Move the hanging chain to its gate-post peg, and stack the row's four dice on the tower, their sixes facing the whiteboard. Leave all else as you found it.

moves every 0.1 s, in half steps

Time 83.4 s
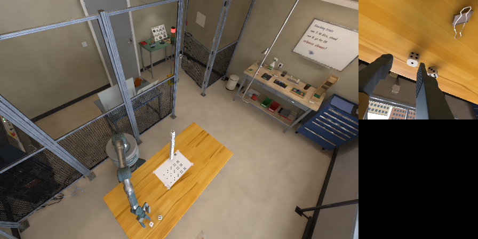C552 R459958281541588476551499586057e407832358

hold
hold
hold
R504506502
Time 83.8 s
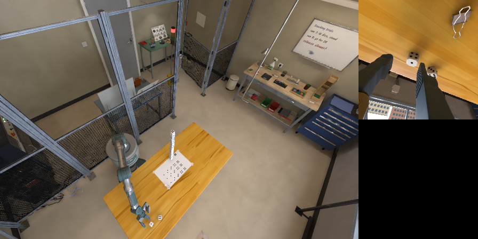C552 R459958282541588476551499586057e407832358

R511516501
R520532499498498501500
R525540495
R526550494
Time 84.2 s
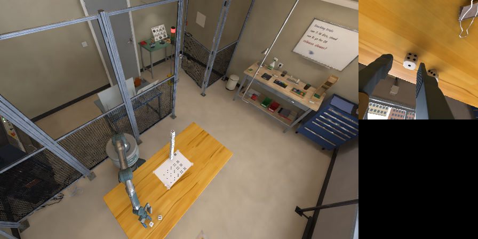C552 R463965281540588477550500586057e409839358

R525548489
R521542490
R515530493
R510518497
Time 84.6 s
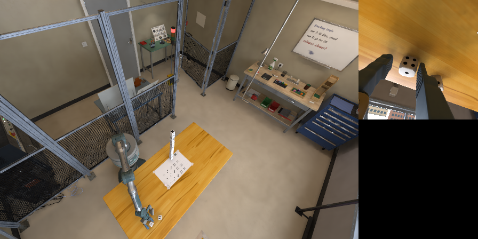C552 R467974278540589477550500586058e411852358

R506510500
R503502500
R500500503
hold
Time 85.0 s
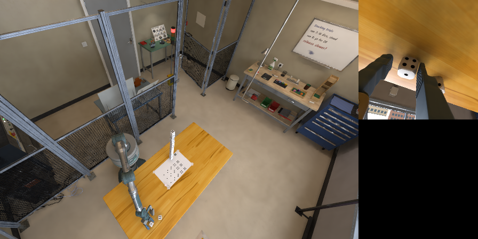C552 R468975278540588476551500586057e411855358

R498496504499500498476
hold
R498496504500500500500
hold
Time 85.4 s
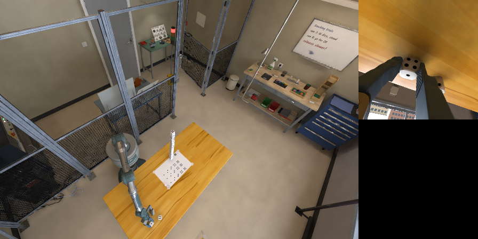C552 R468975278541588476550500586037e411855358

hold
hold
R501498504500500500496
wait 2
R498498504
hold
R498496504
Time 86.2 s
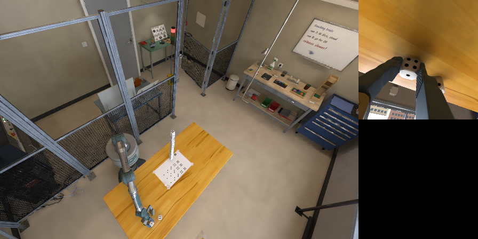C552 R468975278541588476550500586037e411855358

R498490504
R498480504
R498458504
R497440505
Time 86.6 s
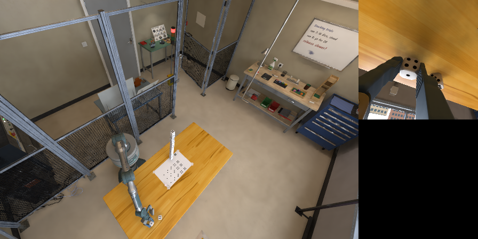C552 R468972278541588476550500586037e411851358

R498418510
R498406520504500499500
R506400535510502499500
R511404551516506500500
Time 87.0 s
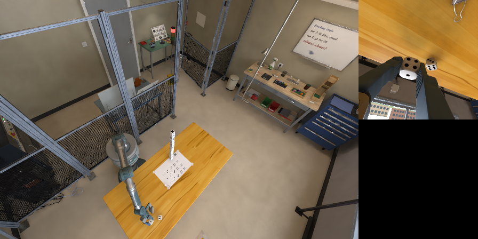C552 R468952282541589479552496585037e411833360

R520410567521508498500
R525414579527510498500
R527416585527512498500
R529414583528514500500
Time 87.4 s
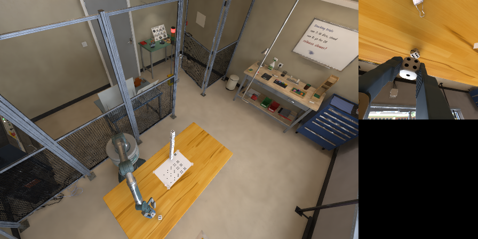C552 R473935297541591490559482579037e412816366

R527412585528516500500
R526412583530516498500
R525412581527518498500
R525410579527518498500
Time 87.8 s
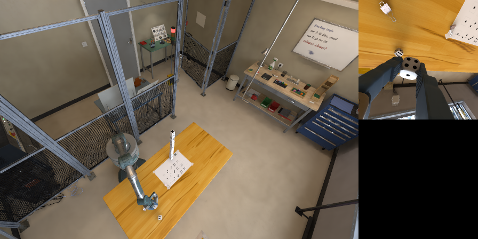C552 R478918313541591503567467566037e413801374

R525408579527518501500
R525408579527518501500
R523408580527520501500
R522408578526520499500
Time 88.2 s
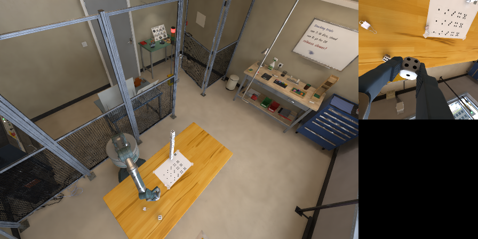C552 R482900329542590513576457549037e412789384

R523406577526520499500
R523406577527520501500
R523406577527520501500
R523406577527520501500
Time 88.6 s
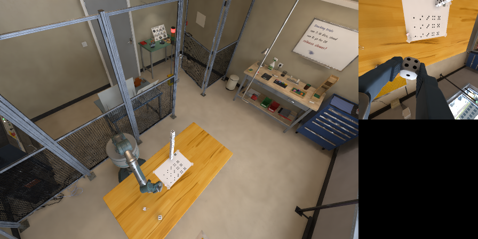C552 R486884342544587521581451533037e409778394

R521406577526520499500
R521408577526520499500
R521406577525520502500
R521408577525518502500
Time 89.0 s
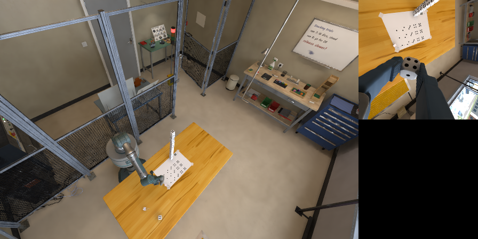C552 R491863359547583530585448509037e406770404

R522406578525518502500
R522408578527518501500
R520408580525518502500
R518410579525518502500
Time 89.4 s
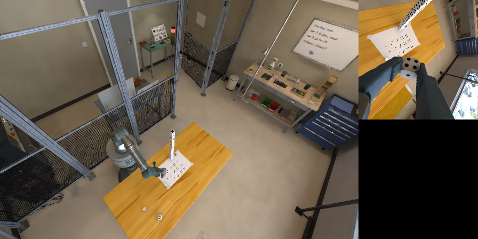C552 R495846375550578537586450489037e401763414

R517410582525516502500
R517410582527516501500
R517412582527514501500
R515414582525514502500
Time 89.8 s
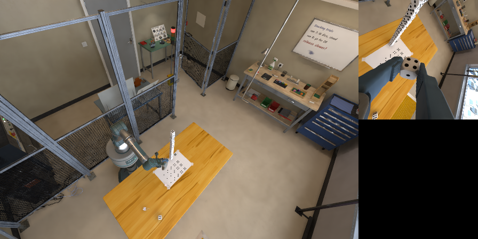C552 R498828391554572545584455471037e397758423

R516416584525514502500
R516416586525514502500
R514418588525512502500
R513420589527512504500
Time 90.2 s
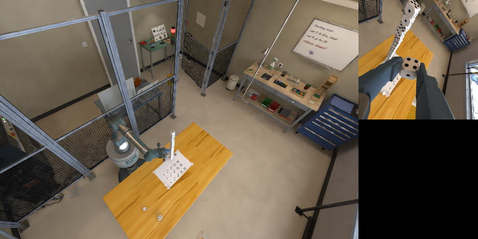C552 R502812409556565551582463456037e391755432

R514422591529512504500
R515424592529512504500
R516430596528510505500
R517434598526510506500
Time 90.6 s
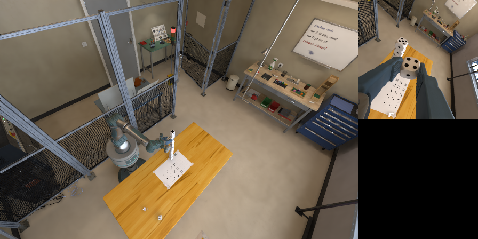C552 R505797428558557558579477443037e387753438

R520442601526512506500
R523452601528514508500
R525468597525514508500
R524482587522512507500
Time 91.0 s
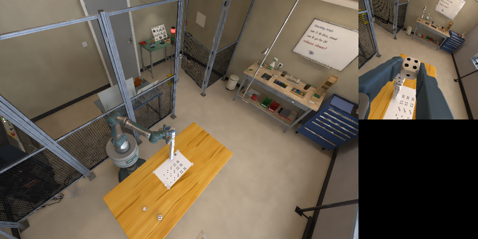C552 R510789448561550562574493433037e384752443

R519500565518508506500
R513512544511506504500
R504516520
R498512507503502500500
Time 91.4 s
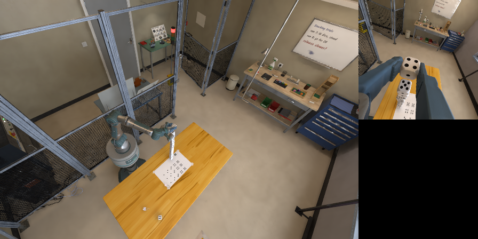C552 R513791456562547563572499430037e384752445

hold
R494500500500500500500
R497498500
hold
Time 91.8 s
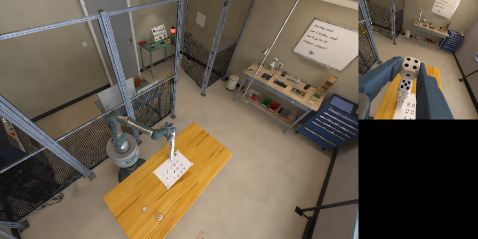C552 R513792456562547563572500430037e384752445

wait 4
R494496500
R493496498
R492498496
hold
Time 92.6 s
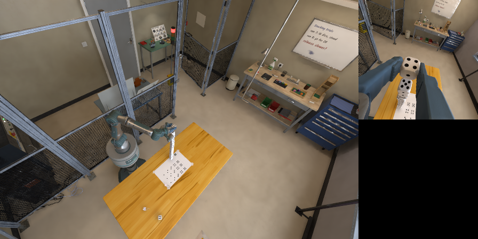C552 R513792456562547563572500430037e384752445

hold
hold
R494502500
R492510496
